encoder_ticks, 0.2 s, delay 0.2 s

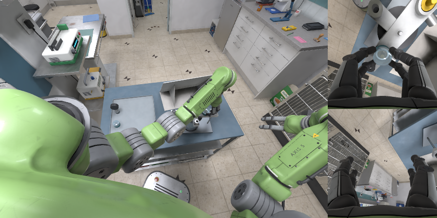R joints 20 -25 83 78 124 143 14, 494 -351 341, 41 -15 -90, 3 99 -15, 126, tips 18 -74 147, 18 74 147, -18 74 147, -18 -74 147. L joints -27 29 29 54 120 147 30, 561 -49 205, 0 0 -100, 47 88 0, 29, tips 18 23 147, 18 -22 147, -18 -23 146, -18 23 147. Torso joints 846. Base. Head 23 57. Camera 98 26 829, 50 21 -84, 39 -92 0
2281,1765,2998,2932,3459,3672,2202,126,18,-74,147,18,74,147,-18,74,147,-18,-74,147,1739,2374,2379,2668,3419,3721,2389,29,18,23,147,18,-22,147,-18,-23,146,-18,23,147,846,0,0,2048,2312,2699

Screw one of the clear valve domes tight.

2281,1765,2998,2932,3460,3672,2202,126,18,-74,147,18,74,147,-18,74,147,-18,-74,147,1737,2372,2380,2669,3418,3722,2388,10,18,13,144,18,-11,143,-18,-10,143,-18,9,143,846,0,0,2048,2312,2699
